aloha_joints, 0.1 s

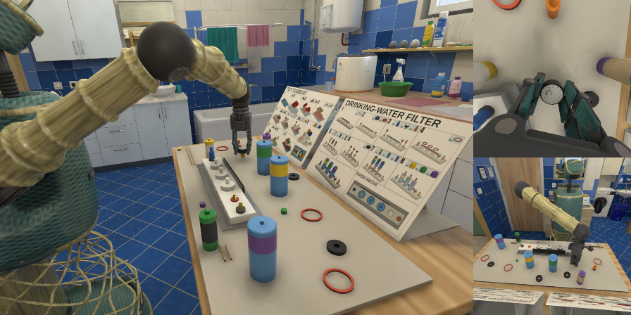R joints 123 16 57 91 -57 -70 -6, 766 42 64, 0 0 -100, 91 -42 0, 37. Torso joints 474. Base. Camera 495 -935 431, 22 90 -37, 96 -26 -5
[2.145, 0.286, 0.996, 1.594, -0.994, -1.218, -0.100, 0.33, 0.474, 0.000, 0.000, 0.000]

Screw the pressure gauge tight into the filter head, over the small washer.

[2.170, 0.335, 1.004, 1.634, -0.998, -1.240, -0.158, 0.26, 0.474, 0.000, 0.000, 0.000]
